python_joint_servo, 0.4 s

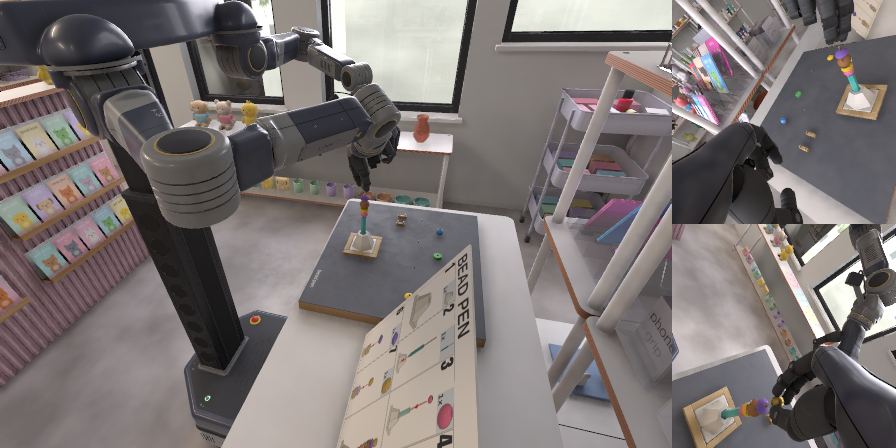R joints 27 84 -89 82 119 -65 -77, 453 21 210, 14 16 -98, -51 86 7, 8, tips 16 36 124, 23 60 125, 6 58 125, -10 41 60, -22 41 54. L joints 75 87 -103 112 81 -42 3, 447 234 167, 0 0 -100, -82 57 0, 18, tips 17 -24 106, 17 -70 108, 6 -43 74, -10 -40 66, -22 -39 60. Torso joints 698. Base. Camera 602 -642 577, -26 78 -58, 96 29 -4
right.servo_j([0.465, 1.467, -1.556, 1.433, 2.081, -1.137, -1.340])
right.gripper.move(0.008)
right.move_thumb(0.016, 0.036, 0.124)
right.move_index(0.023, 0.060, 0.125)
right.move_middle(0.006, 0.058, 0.125)
right.move_ring(-0.010, 0.041, 0.060)
right.move_little(-0.022, 0.041, 0.054)
left.servo_j([1.316, 1.520, -1.790, 1.947, 1.410, -0.740, 0.055])
left.gripper.move(0.018)
left.move_thumb(0.017, -0.024, 0.106)
left.move_index(0.017, -0.070, 0.108)
left.move_middle(0.006, -0.043, 0.074)
left.move_ring(-0.010, -0.040, 0.066)
left.move_little(-0.022, -0.039, 0.060)
torso.move(0.698)
base.move(0.000, 0.000, 0.000)

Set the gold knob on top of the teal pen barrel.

right.servo_j([0.494, 1.402, -1.551, 1.430, 2.086, -1.110, -1.405])
right.gripper.move(0.000)
right.move_thumb(0.016, 0.040, 0.123)
right.move_index(0.023, 0.059, 0.124)
right.move_middle(0.006, 0.055, 0.124)
right.move_little(-0.021, 0.041, 0.054)
left.servo_j([1.316, 1.517, -1.794, 1.945, 1.407, -0.738, 0.054])
left.move_middle(0.006, -0.043, 0.073)
left.move_ring(-0.010, -0.040, 0.065)
left.move_little(-0.021, -0.039, 0.060)
torso.move(0.699)
